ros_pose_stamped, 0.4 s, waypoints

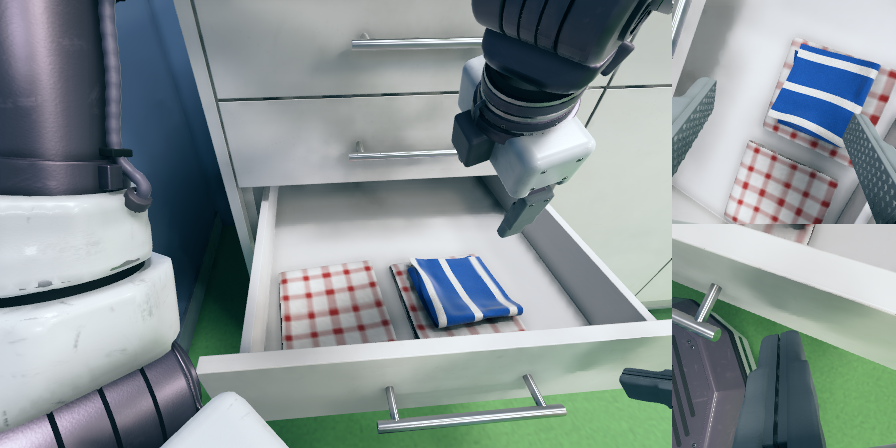R 423 -78 62, 10 64 -76, 99 -17 -1, 0. L 452 117 206, 48 10 -87, -52 -77 -37, 90. Head 40 41. Camera 117 54 415, 57 49 -66, 65 -76 0
right_pose: {position: {x: 0.4231, y: -0.0779, z: 0.0616}, orientation: {x: -0.718, y: -0.605, z: -0.261, w: 0.226}}
right_gripper: {position: 0.0000}
left_pose: {position: {x: 0.4524, y: 0.1170, z: 0.2064}, orientation: {x: -0.915, y: 0.314, z: -0.216, w: 0.128}}
left_gripper: {position: 0.0905}
head: {pan: 0.703, tilt: 0.721}

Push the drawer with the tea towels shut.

right_pose: {position: {x: 0.4420, y: -0.0586, z: 0.0523}, orientation: {x: -0.718, y: -0.604, z: -0.263, w: 0.224}}
right_gripper: {position: 0.0002}
left_pose: {position: {x: 0.4522, y: 0.1169, z: 0.2065}, orientation: {x: -0.915, y: 0.314, z: -0.217, w: 0.128}}
head: {pan: 0.703, tilt: 0.723}
